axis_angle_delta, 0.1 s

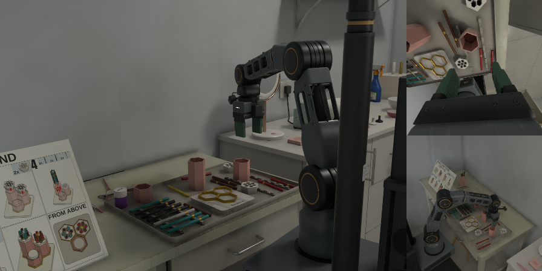R 452 -212 184, -2 0 -100, -17 -99 1, 66. Base. Camera -386 956 537, 65 -72 -25, -75 -66 -2

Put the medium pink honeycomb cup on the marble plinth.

position: 1.6 0.2 -1.5; rotation: -0.16 -0.62 -0.77 1.1
base: 0.0 0.0 0.0
